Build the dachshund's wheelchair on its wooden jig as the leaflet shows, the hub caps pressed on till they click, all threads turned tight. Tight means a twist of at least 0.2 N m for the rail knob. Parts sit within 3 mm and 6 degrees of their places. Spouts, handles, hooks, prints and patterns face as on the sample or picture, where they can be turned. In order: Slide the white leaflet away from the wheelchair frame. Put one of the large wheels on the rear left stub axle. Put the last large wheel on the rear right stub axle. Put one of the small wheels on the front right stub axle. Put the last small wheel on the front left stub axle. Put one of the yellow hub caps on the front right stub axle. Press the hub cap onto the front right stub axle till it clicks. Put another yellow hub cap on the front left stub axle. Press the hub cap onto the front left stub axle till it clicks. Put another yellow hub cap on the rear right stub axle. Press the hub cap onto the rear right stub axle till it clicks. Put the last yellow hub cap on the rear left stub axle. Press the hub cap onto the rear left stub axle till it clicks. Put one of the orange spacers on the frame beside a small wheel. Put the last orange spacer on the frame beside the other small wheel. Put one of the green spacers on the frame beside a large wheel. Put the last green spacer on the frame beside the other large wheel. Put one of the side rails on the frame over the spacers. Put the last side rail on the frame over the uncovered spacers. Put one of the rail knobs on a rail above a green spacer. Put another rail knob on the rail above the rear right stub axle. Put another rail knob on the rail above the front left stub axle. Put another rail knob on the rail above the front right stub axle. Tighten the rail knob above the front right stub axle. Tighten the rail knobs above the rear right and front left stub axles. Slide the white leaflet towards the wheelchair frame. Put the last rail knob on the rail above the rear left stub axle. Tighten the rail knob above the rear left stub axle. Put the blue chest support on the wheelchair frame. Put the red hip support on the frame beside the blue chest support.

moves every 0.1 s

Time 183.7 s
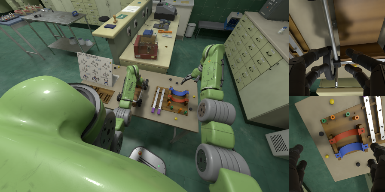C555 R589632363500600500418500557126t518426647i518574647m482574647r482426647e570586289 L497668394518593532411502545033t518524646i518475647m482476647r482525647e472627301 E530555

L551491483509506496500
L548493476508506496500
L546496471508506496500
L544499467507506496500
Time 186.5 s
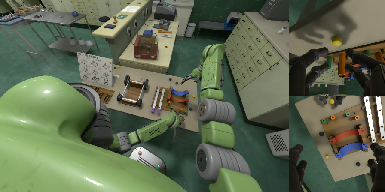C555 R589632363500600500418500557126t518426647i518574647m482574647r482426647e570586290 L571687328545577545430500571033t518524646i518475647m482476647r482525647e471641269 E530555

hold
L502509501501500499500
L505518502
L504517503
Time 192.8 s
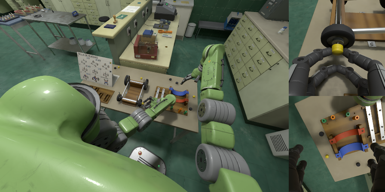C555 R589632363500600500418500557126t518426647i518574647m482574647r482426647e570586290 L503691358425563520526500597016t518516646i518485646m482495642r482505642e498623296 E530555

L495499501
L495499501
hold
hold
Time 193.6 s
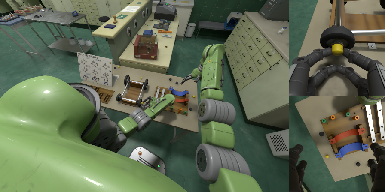C555 R589632363500600500418500557126t518426647i518574647m482574647r482426647e570586290 L502691358425563520526500597016t518516646i518484646m482495642r482505642e496623295 E530555

Lt500496498i500506498m500503498r500496498
Lt500501500i500499500m500499500r500501500
Lt500501500i500499500m500499500r500501500
Lt500501500i500499500m500499500r500502500
Lt500502500i500498500m500498500r500502500
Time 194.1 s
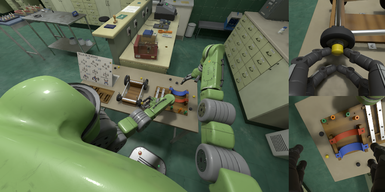C555 R589632363500600500418500557126t518426647i518574647m482574647r482426647e570586290 L502691358425563520526500597021t518519646i518482646m482493643r482507643e496623295 E530555

Lt500502500i500498500m500498500r500502500
Lt500502500
Lt500501500m500494502r500506502
Li500499500m500492503r500509503
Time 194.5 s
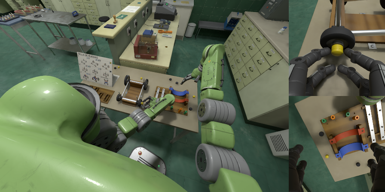C555 R589632363500600500418500557126t518426647i518574647m482574647r482426647e570586290 L502691358425563520526500597025t518521646i518480646m482490643r482510643e496623295 E530555

Lm500491503r500509503
L502499498t501500500m500493502r500507502
L504499497
L505499497m500497501
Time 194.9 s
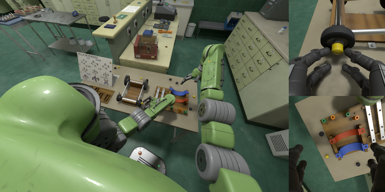C555 R589632363500600500418500557126t518426647i518574647m482574647r482426647e570586290 L503691358425563520526500597026t518521646i518480646m482481646r482519646e497623295 E530555

L505499498t500497500i500502500m500502500r500498500
L506499498t500496500i500504500m500504500r500496500
L505499497t500496500
L505500497t500496500i500504500m500504500r500496500
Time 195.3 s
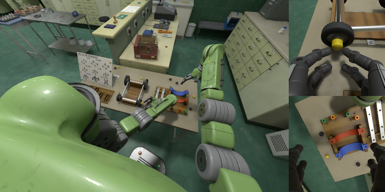C555 R589632363500600500418500557126t518426647i518574647m482574647r482426647e570586290 L505691357425563520526500597019t519517646i518483646m482483646r482517646e499623296 E530555

L504499498t500496500i500504500m500504500r500496500
L502499498t500496500i500504500m500504500r500496500
Lt500496500i500504500m500504500r500496500
L497499500t500496500i500504500m500504500r500496500
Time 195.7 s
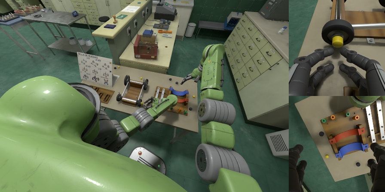C555 R589632363500600500418500557126t518426647i518574647m482574647r482426647e570586290 L506691357425563520526500597010t519513646i518487646m482488646r482512646e500623296 E530555

L495499501t500496500i500504500m500504500r500496500
L494499501t500496500i500504500m500504500r500496500
L494499500t500496500i500504500m500504500r500496500
L493499501t500501500i500500501m500504500r500496500
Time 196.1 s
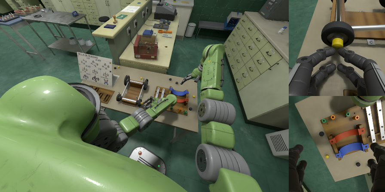C555 R589632363500600500418500557126t518426647i518574647m482574647r482426647e570586290 L505691357426564520526500597004t518509647i518489647m482492646r482508646e498623296 E530555

L491499502t500498500i500502500m500501500r500499500
L489500502t500494497i500509496m500507496r500493496
L488500503i500510496
L487500504
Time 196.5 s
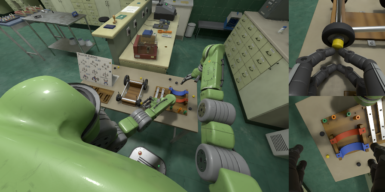C555 R588632363500600500418500557126t518426647i518574647m482574647r482426647e569586290 L503691357425564520525500597005t518510647i518489646m482494645r482506645e496623296 E530555

L485500505
L483500505r500494498
L496500500500500499500 B500500500
L499501498500500500500
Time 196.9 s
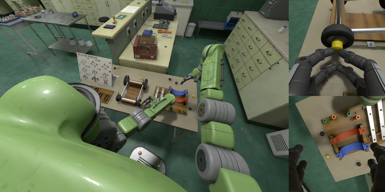C555 R588632363500600500418500557126t518426647i518574647m482574647r482426647e568586290 L502691358426564520525499597005t517509646i518488647m482494645r482506646e495623296 E530555

L497501499t501492497i500513495m500508497r500492496
Lt501490496i500514495m500509496r500491496
Li500515494m500511495r500489495
Lt501489495i500516493m500512494r500488494
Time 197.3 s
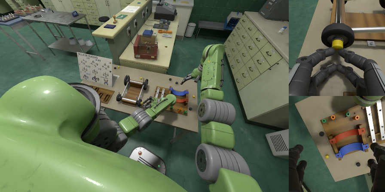C555 R589632363500600500418500557126t518426647i518574647m482574647r482426647e570586290 L504691357425563520525499597005t517510647i518489647m482494645r482506645e497623296 E530555

Lt501488495i500517492m500513494r500487494
L500501499t501487494i500519491m500514493r500486493
L506501497t501486493i500520490m500515492r500485492
L508500496t501485493i500521490m500517492r500484492
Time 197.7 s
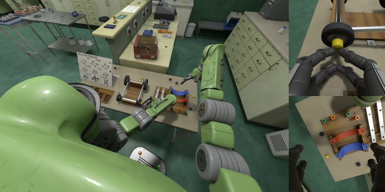C555 R589632363500600500418500557126t518426647i518574647m482574647r482426647e570586290 L505692357425563520525500597004t518509647i518489647m482494645r482505645e499623296 E530555

L506499497i500522489m500518491r500483491
Lt500489495r500482491
Lt500488494i500518491m500519490r500481490
Lt500487493i500519490m500520489r500480489
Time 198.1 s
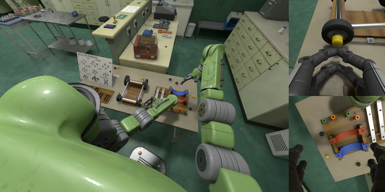C555 R589632363500600500418500557126t518426647i518574647m482574647r482426647e570586290 L507691357425563520525500597000t518505645i518494645m482495645r482505645e499623296 E530555

L499499499500501500500t500486493i500520489m500522488r500479488
Lt500485492i500521488m500523487r500477487
Li500523487m500524486r500476486
L501496499t500487492i500521488m500521487r500478487
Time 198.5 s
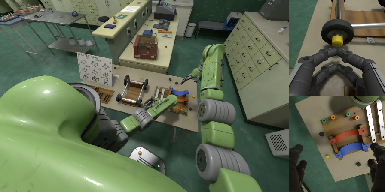C555 R589632363500600500418500557126t518426647i518574647m482574647r482426647e570586290 L507691357426564521526500596000t518505645i518494645m482495645r482505645e500623296 E530555

L504490500500499499500t500497497i500508495m500508494r500491494
L504480502500498497500t500512501i500490501m500490500r500510500
L498465508500497493500t500519502i500481503m500481502r500519502
L489454513500496492500i500482503
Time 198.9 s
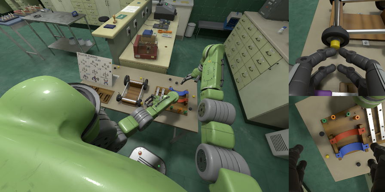C555 R589632363500600500418500557126t518426647i518574647m482574647r482426647e570586290 L507683358429568519524498597012t518515646i518487645m482488645r482512645e497619296 E530555

L483452517500495494500
L480453520500495497500t500502500i500496500
L479455522499495500500m500499500r500501500
L479457523499495504500
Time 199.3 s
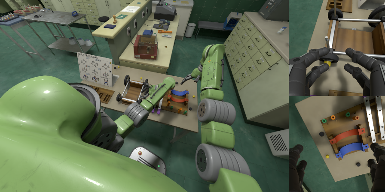C555 R589632363500600500418500557126t518426647i518574647m482574647r482426647e570586290 L500663367432572513517497599031t518524647i518477647m482476647r482524647e493610299 E530555

L481460523500495507500
L485466521500496508500t500499500e508481523
L490475515500497507500i500501500m500501500r500499500e508489519
Re501499502 L495485509500498505500e507496513
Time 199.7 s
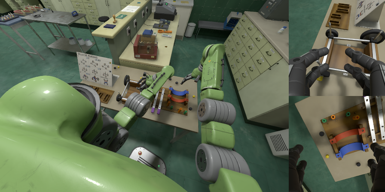C555 R589632363500600500418500557126t518426647i518574647m482574647r482426647e570585289 L493648376425565508510500599031t518523646i518477647m482476647r482523647e495601307 E530555

Re501497502 L498492503e504500507
hold
hold
L500500498
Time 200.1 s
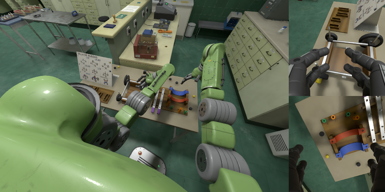C555 R589631363500600500418500557126t518426647i518574647m482574647r482426647e570585289 L492645377423564508510500600029t518523646i518477647m482477647r482523647e496601309 E530555

hold
hold
B502503500
B507509500
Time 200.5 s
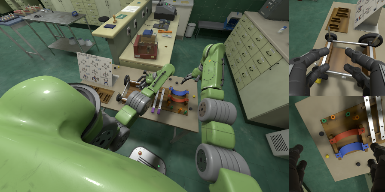C555 R589631363500600500418500557126t518426647i518574647m482574647r482426647e570585290 L492645378423564508510500600029t518523646i518477647m482477647r482523647e496601309 E530555

B512517500
B517525500
B522532500
B527539500
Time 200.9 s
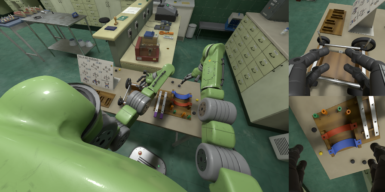C555 R589631364500600500418500557126t518426647i518574647m482574647r482426647e571585289 L492645378423564508510500600029t518523646i518477647m482477647r482523647e497601308 E530555

B531544500
B534548500
B536551500
B538554500
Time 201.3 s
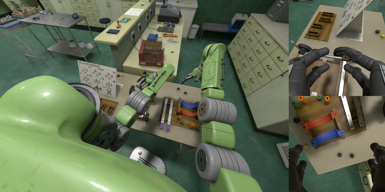C555 R589631363500600500418500557126t518426647i518574647m482574647r482426647e572585287 L492645377423564508510500600029t518523646i518477647m482477647r482523647e497601306 E530555

B539555500
B539555500
B538555500
B537553500
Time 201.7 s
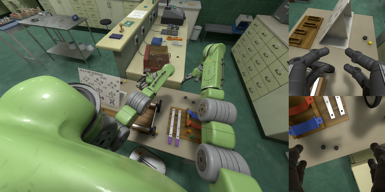C555 R589631363500600500418500557126t518426647i518574647m482574647r482426647e572585286 L492646377423564508510500600029t518523646i518477647m482477647r482523647e498601305 E530555

B535550500
B532545500
B528540500
B524534500
